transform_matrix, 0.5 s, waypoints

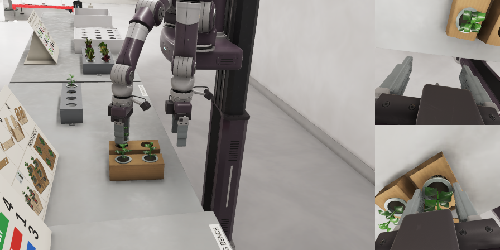R 317 264 93, -1 -1 -100, -35 -94 1, 54. L 151 428 169, 0 -1 -100, 0 -100 1, 87. Base. Camera 383 1561 704, -20 -90 -39, -98 19 7
right matrix: 0.937 -0.348 -0.005 0.317 -0.348 -0.937 -0.007 0.264 -0.002 0.008 -1.000 0.093; gripper: 0.054
left matrix: 1.000 0.000 0.002 0.151 0.000 -1.000 -0.008 0.428 0.002 0.008 -1.000 0.169; gripper: 0.087
base: 0.000 0.000 0.000

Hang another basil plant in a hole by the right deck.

right matrix: 0.937 -0.348 -0.003 0.318 -0.348 -0.937 -0.003 0.265 -0.002 0.004 -1.000 0.072; gripper: 0.051
left matrix: 1.000 0.000 0.002 0.151 0.000 -1.000 -0.009 0.428 0.002 0.009 -1.000 0.169
